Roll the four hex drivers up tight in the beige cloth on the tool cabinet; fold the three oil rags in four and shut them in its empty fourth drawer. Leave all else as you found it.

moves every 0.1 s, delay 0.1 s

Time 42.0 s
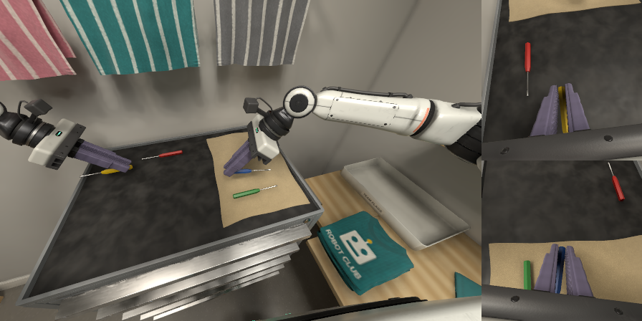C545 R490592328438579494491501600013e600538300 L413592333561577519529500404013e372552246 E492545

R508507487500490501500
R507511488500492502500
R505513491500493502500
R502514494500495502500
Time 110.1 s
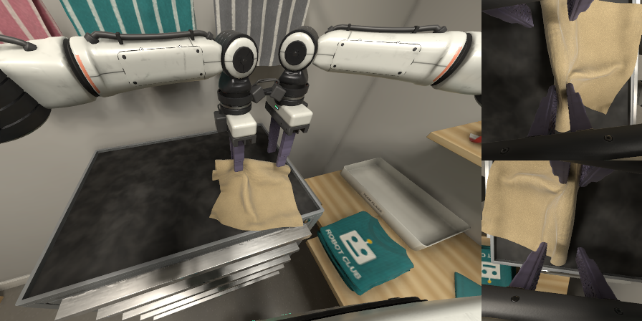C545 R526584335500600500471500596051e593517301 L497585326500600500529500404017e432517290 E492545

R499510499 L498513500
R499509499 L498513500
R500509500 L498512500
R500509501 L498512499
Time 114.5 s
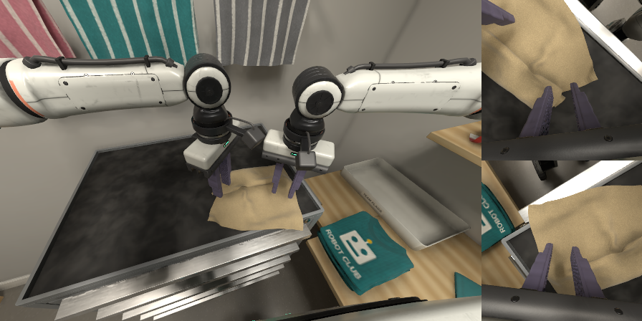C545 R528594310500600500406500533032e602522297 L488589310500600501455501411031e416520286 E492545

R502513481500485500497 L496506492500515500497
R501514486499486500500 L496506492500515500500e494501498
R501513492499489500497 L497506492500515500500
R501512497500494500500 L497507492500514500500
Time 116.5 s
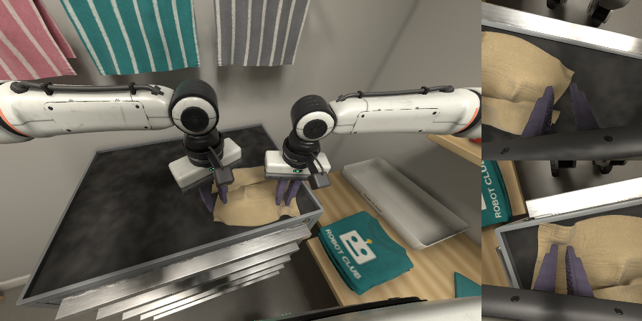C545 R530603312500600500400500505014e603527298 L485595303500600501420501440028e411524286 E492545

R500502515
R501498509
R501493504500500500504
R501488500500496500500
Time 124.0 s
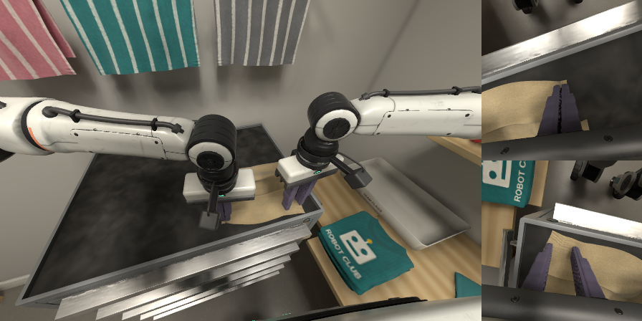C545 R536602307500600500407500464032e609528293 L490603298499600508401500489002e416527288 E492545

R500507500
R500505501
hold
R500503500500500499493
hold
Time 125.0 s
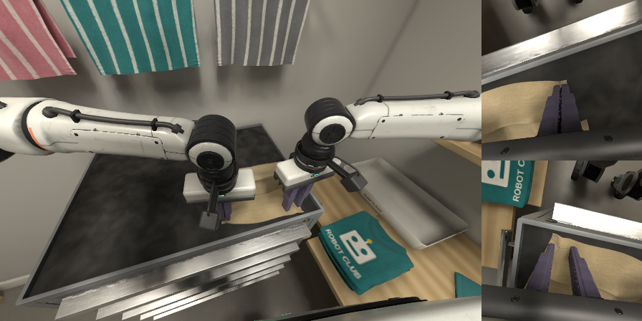C545 R535603307501600500407501464026e609529294 L490603298499600508401500489002e416527288 E492545

hold
R500503500
hold
R500503500500500500495
hold
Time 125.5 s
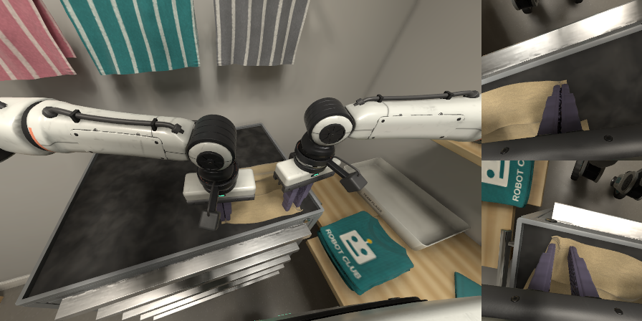C545 R535603307500600500407501464023e609529294 L490603298499600508401500489002e416527288 E492545

hold
hold
R500503500500500500495
hold
R500503500
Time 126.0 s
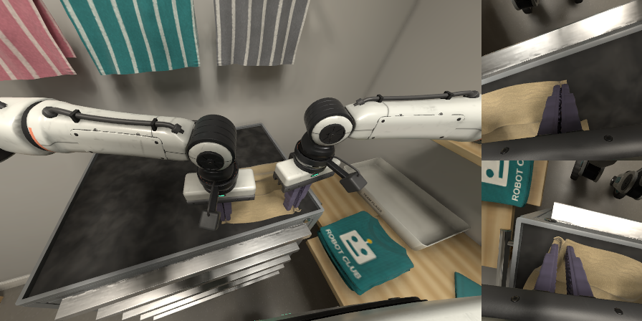C545 R535603307500600501407500464013e608529294 L490603298499600508401500489002e416527288 E492545

hold
R500503500500500500496
hold
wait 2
R500503500499500500497
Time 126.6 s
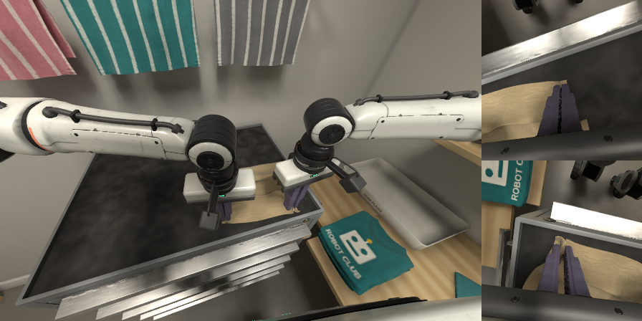C545 R535603307500600501407500464009e608529294 L490603298499600508401500489002e416527288 E492545

hold
R500503500500501499505
hold
R501503500500500500497
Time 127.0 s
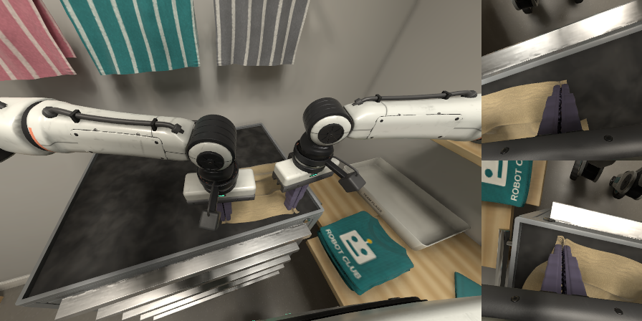C545 R534603307501600501406501465003e608528294 L490603298499600508401500489002e416527288 E492545

hold
R501503500500500500497
hold
hold
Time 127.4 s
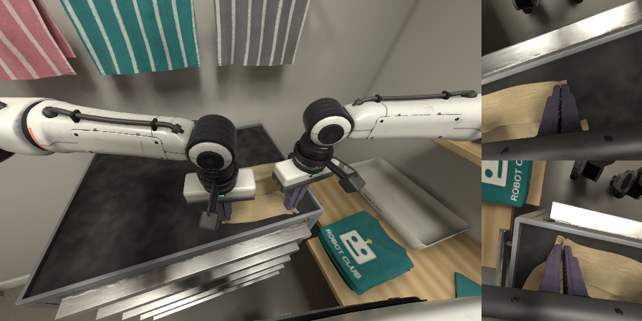C545 R534603307500600501406501465003e608529294 L490603298499600508401500489002e416527288 E492545

hold
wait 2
R501503500499500500504
hold
hold
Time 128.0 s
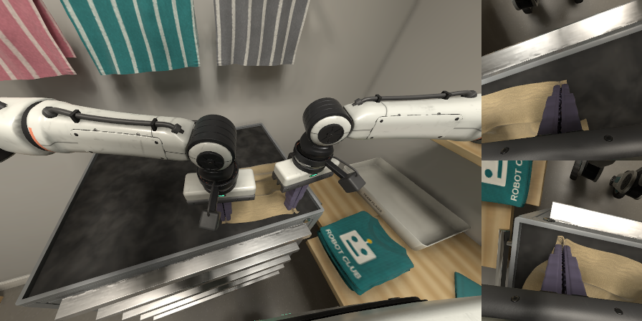C545 R534603307500600500406500465003e608529294 L490603298499600508401500489002e416527288 E492545

hold
R500499502501500500500 L500498500
R500494504501499500500 L501493500499499500500
R500484508502498501500e501488497 L501482500498499500500
R499475511504498501500e503486496 L502473500498498500500
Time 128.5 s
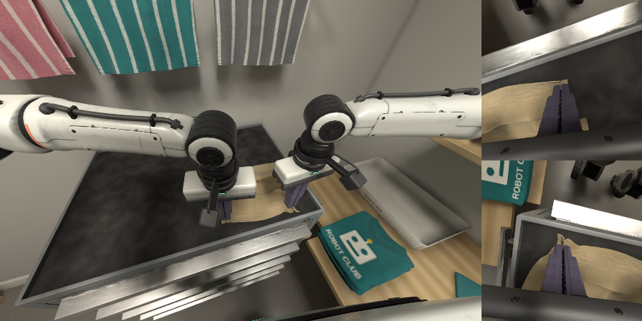C545 R534600308500600502407500463003e608526293 L490599298499600507401500488002e416525287 E492545

R498471512504498501500e501487497 L502470502500499500500
R497471513504498502500 L500471505502500501500
R497471513504499502500 L499471509504501501500
R497471513505499502500 L498471513505501500500
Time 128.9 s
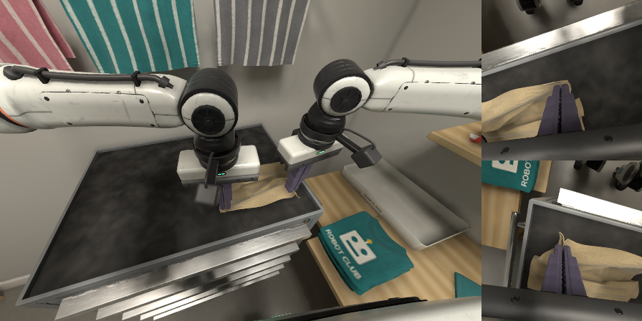C545 R533587314497600508408500461003e609521292 L491586300498600510401500488002e417518286 E492545

R497471513505498502500 L496472516505501501500
R497473514505499502500 L496475518505501501500
R496477517505499502500 L496478520506502501500
R495480519506498503500 L495480521507502500500e497489495
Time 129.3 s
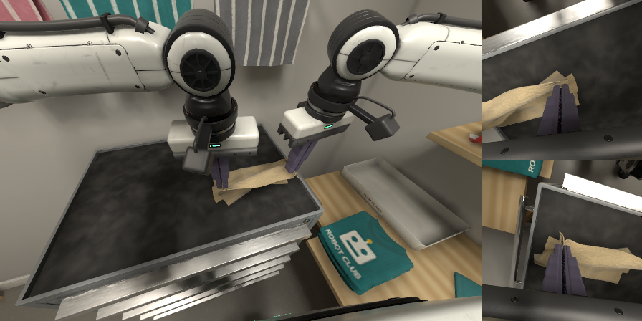C545 R532576319494599515409500459003e609519291 L489576307498599516401500489002e416514285 E492545

R494482523507498503500 L494482524508502500500e496488494
R493482527508498504500 L493484527509502501500
R492484530509498504500 L492485530509502501500
R492486531509498504500e497496501 L492486531509502501500
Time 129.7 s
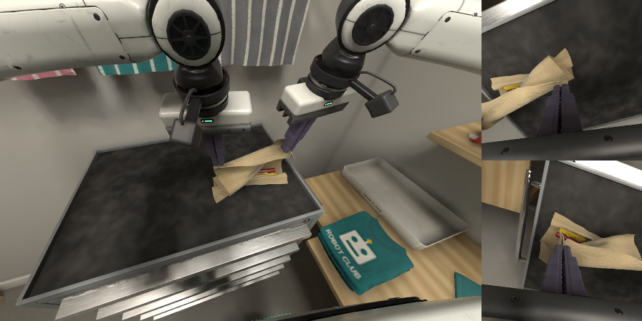C545 R529568330488596525410500457003e608517291 L486568318498596528400500493002e415510283 E492545

R491489531508498504500 L493490531509502501500
R492493531508497504500 L493494531509502500500
R492498531508497504500 L492498531509502500500
R492501531508498504500 L492502530509502500500
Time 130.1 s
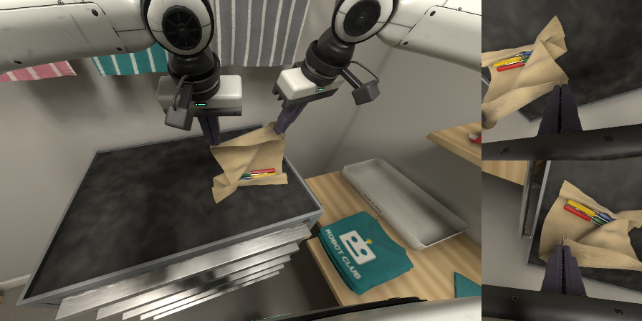C545 R525564346481591537412500453003e606517293 L482564333498591542400500496002e412510282 E492545

R492504530508498504500 L492505530509502500500
R492507530508498504500 L492507530508502500500
R492509530508498504500e499508503 L492509530508502500500
R492510530508498505500e498508503 L492510530509502500500
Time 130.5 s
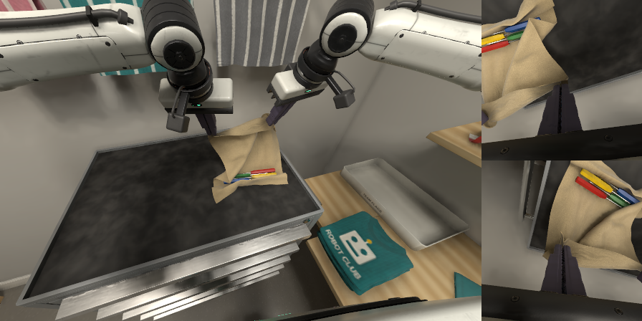C545 R522566357475586545413501451003e605520294 L479567345499586552400500499002e410513282 E492545

R492511529507498505500 L493511529509502500500e495508500
R493512528507498504500 L493512527508502500500
R494513526506499503500 L494513526506502500500
R494515524504499502500 L494515524505501500500
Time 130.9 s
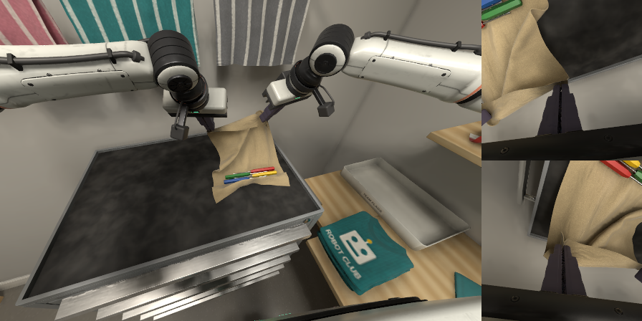C545 R518571370468579553415500448003e604524296 L476572358501579561400500502002e408517282 E492545

R494517523504499502500 L494517523504501500500
R495519523504499502500 L495520522504501500500
R495521522503499502500 L495521522504501500500
R495522521503499502500 L495522521504501500500
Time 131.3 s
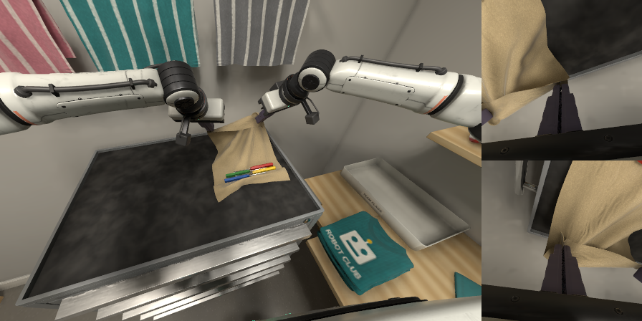C545 R515581381465575556415501447003e600531300 L473581369502575567400499503002e408525284 E492545

R495522521504499502500 L495522520503501499500
R495521521503499502500 L496521520503501499500
R496522520502500502500 L497521520503501500500
R497521518 L497521518
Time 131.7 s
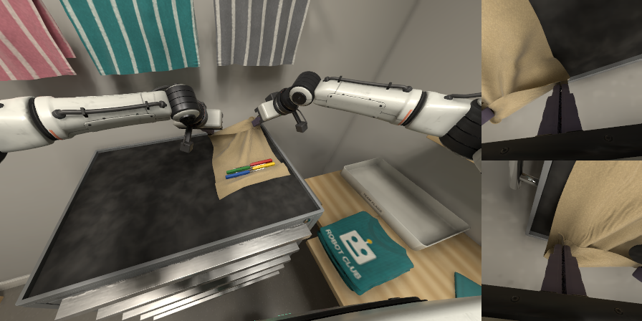C545 R513590391462572559416500446003e596537302 L471590378503572570400500505002e410532286 E492545

R498516514501500500500 L498517513501500500500
R499510508501500500500 L499510508
R500504503 L499504503
hold
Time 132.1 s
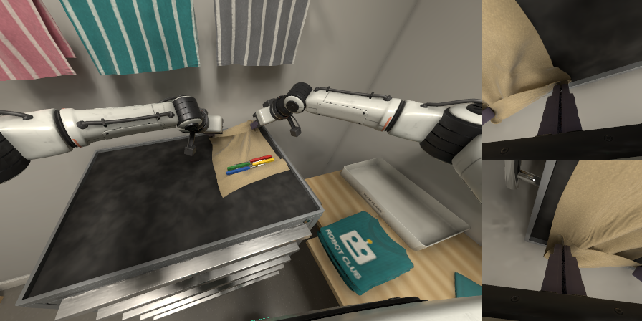C545 R512595395462571559416501446003e593540303 L470596382503571570400500505002e412535287 E492545

R500500500 L500500500
hold
hold
R500501500 L500501500
R500503500e500497500 L499503500
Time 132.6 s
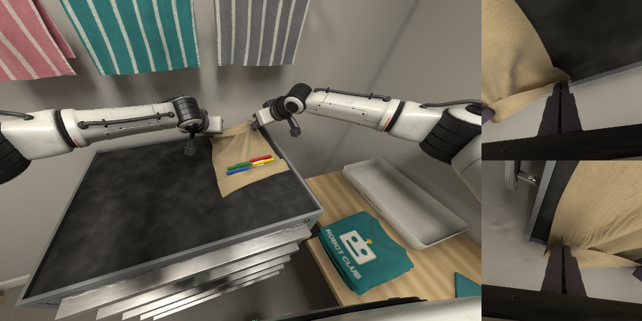C545 R512596395462571560416501446003e593540304 L470596382503571570400500505002e412535287 E492545

R501507499 L499506499
R501508499 L498508499
R501508499 L499507499
R501505499500500500520 L499504500500500500520
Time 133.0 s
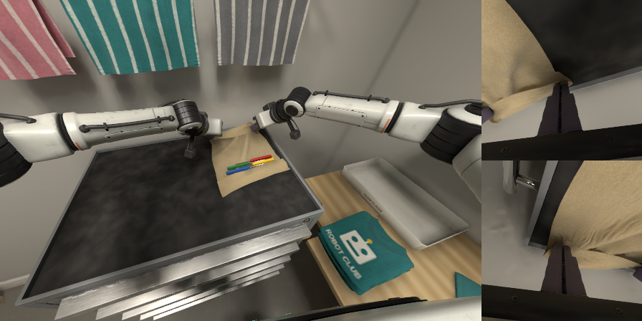C545 R513598394462571560416501446003e593540303 L470598382503571570400500505002e411536287 E492545

L499502500
R500500500
hold
hold
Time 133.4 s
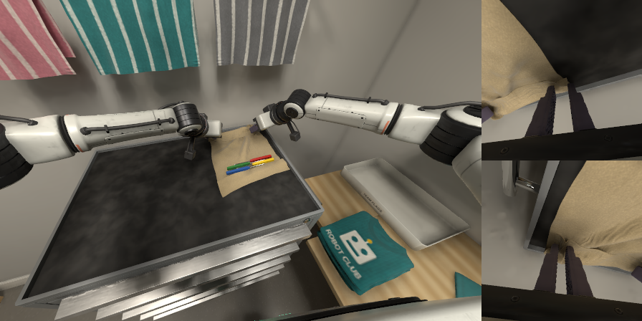C545 R513599394462571560416501446023e593541303 L470599382503571570400500505022e411537287 E492545

hold
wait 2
R500499500 L501498500e501494500
R500497499 L501496499e499494499
R501494497 L501494497
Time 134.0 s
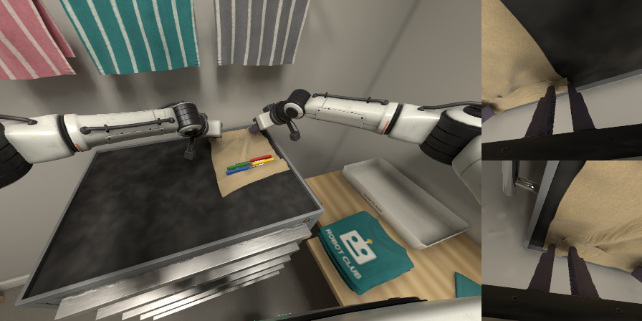C545 R513599394462571560416501446023e593540303 L470599382503571570400500505022e412536287 E492545

R501491496 L501493496
R501490496 L502491496
R502491497 L502491497
R501494498 L501493498501500500500
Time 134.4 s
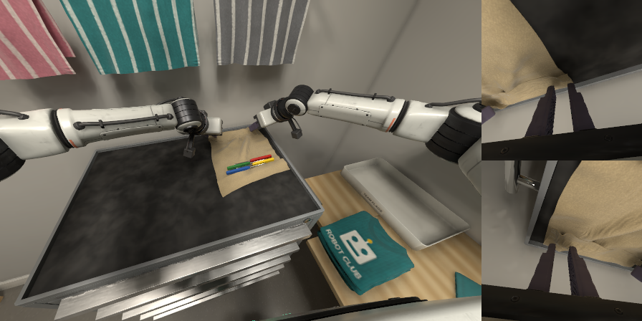C545 R513595393462571560416501446023e594539303 L470595380503571570400500505022e411534286 E492545

R500496499 L501496499
hold
hold
L500500500
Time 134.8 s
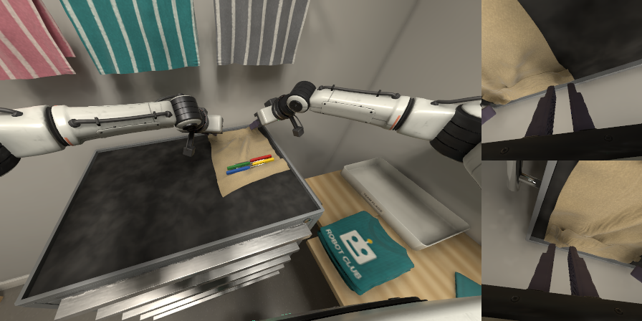C545 R513593392462571560416501446023e595538302 L471593380503570571400500505022e411533286 E492545

hold
R500500498500500500497 L500499499499500500500
R502498494498500499497 L502497494498500500500
R506494488496501498500 L504494487496499500494
R510489476493503496500 L508489475492497500500
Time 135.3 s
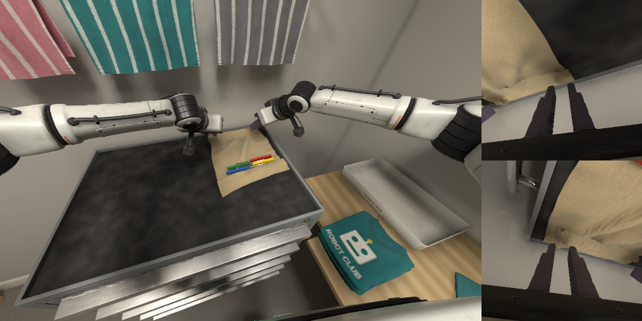C545 R514592390463572558416500446023e596537302 L472592378503572569400500505022e410531286 E492545

R514486467489504494493 L512486464488496500493
R515491463487504494500 L513491459486496500500
R515498462487504494500 L513498458485496500494
R514503462487503493500e505487496 L515502458485496499500e509490502
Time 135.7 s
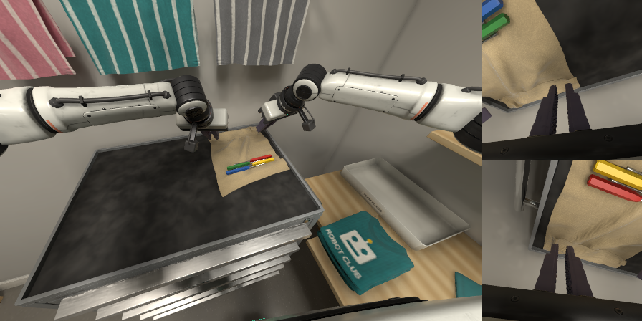C545 R519588379471582550413500450013e599532300 L476588365500581558400500500015e412527286 E492545

R514504461486503493500 L516503456485496499500
R514505461486503493500 L516504455485496499500
R514505462486503494497 L515505456484496499500
R513505465486503494500 L514506459484497499500
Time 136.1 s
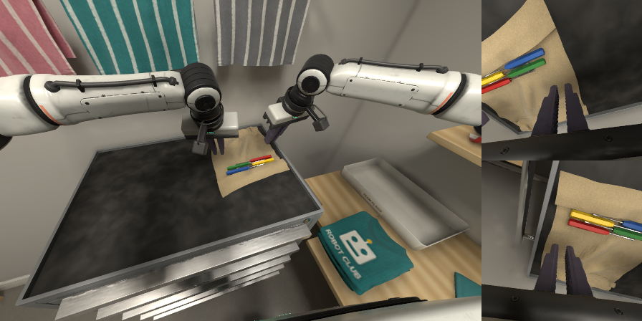C545 R527590360483593532411499455013e602528298 L483590343499593536400501492012e417524288 E492545

R512505468486503493500 L514506462485497499497
R509506472487503493500 L511506466485496499500
R508507477487503494500e491495505 L509507472485496499500e510503503
R506511483489502495500 L507511479488498499500
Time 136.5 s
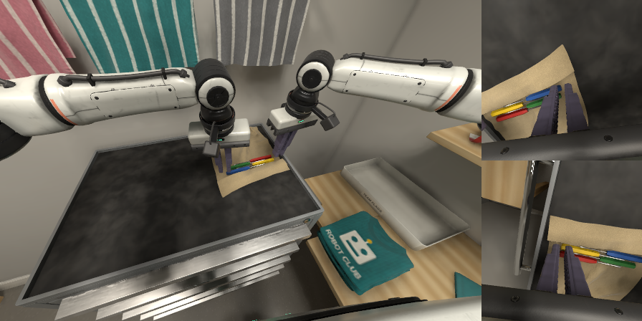C545 R531593346493599513408499460010e600526299 L489592327499599514401501487007e421526289 E492545

R504515488492501496500 L505515484491499499500
R502518492494500497500 L503518489493499499500
R501518496495500498500 L501518495495500499500
R501515498 L501515498
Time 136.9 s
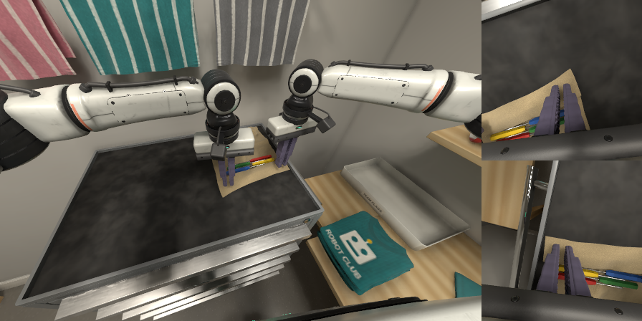C545 R533599341499600502408500461010e597529301 L491599321500600501401500485007e422531290 E492545

R500512499 L500512499
R500507500 L500507500
R499504500500500500497 L500504500
hold
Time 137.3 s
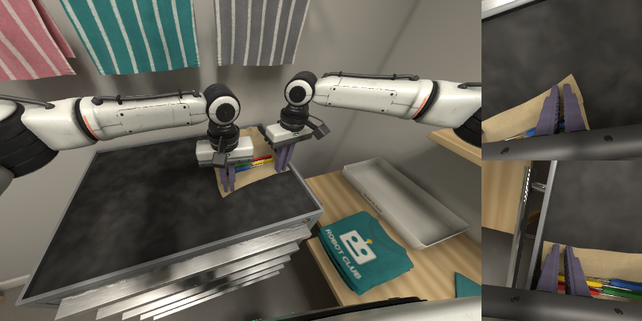C545 R533603341500600500408500461010e597530301 L491603321501600500401500485007e422533290 E492545

R500503500
R500503500500500500506
hold
hold
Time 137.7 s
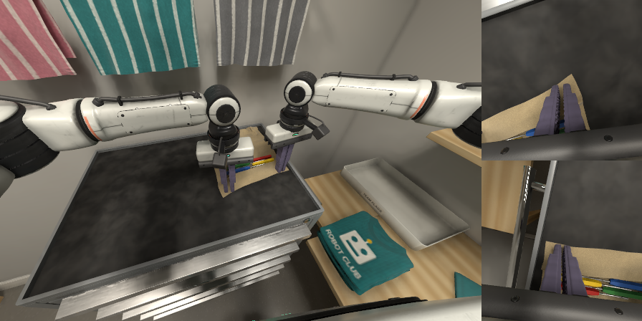C545 R533603341500600500408500461004e597530301 L491603321501600500401500485007e422533290 E492545

hold
hold
hold
R501503498 L500501499
R502503495 L501501496
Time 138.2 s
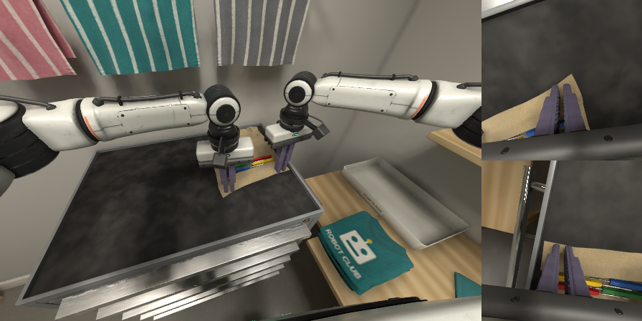C545 R533603341500600500408500461009e597530301 L491603321500600500401500485007e422533290 E492545

R503503489 L502501492
R504503485 L502501489
R505503483 L502501487
R505503483 L503501487
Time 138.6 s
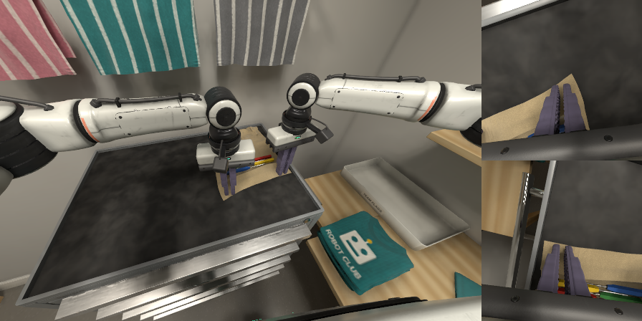C545 R534603336500600501408500461009e601530299 L492603317500600500401500486007e421533290 E492545

R505503483 L503501487
R504503483e509498494 L503501487
R505503483e508496494 L503501487
R505503483e509500494 L503501486
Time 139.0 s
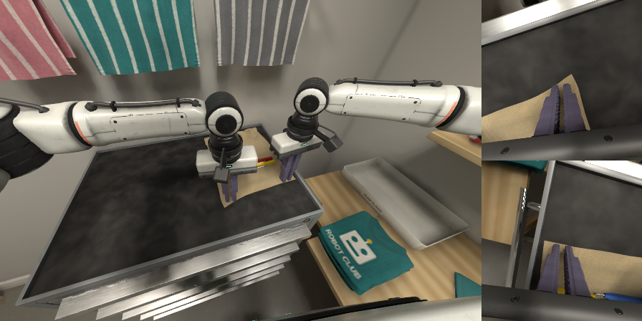C545 R536603329500600501408500461009e604529297 L493603311500600500401500485007e421533290 E492545

R505504482e509503494 L503501486
R505504482499500500497e508501494 L503501487
R505504482 L503501487
R505504482 L504501487
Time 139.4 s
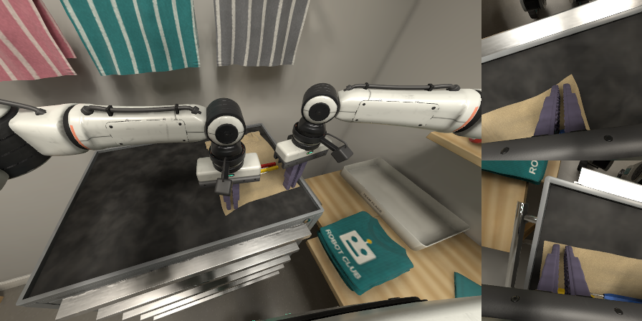C545 R538603323499600501408500461009e608529294 L494604305500600500401500485007e420532290 E492545

R505504482 L504501487e501496500
R505504482 L503501487
R505504482 L503501487
R505504482 L503501487
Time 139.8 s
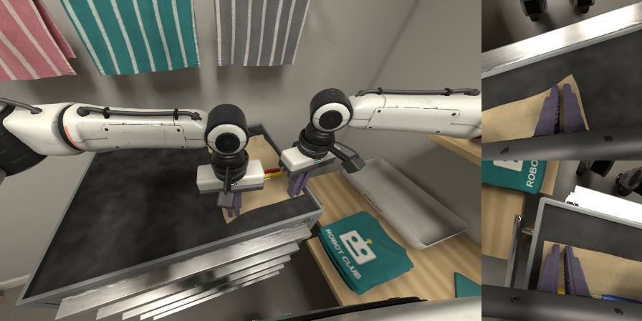C545 R540603316499600501408500461009e612530291 L495603300501600500401501485007e421531290 E492545

R505504482 L503501487
R505504483499500500506 L503501487
R504504487 L503501490
R503504491 L502501494
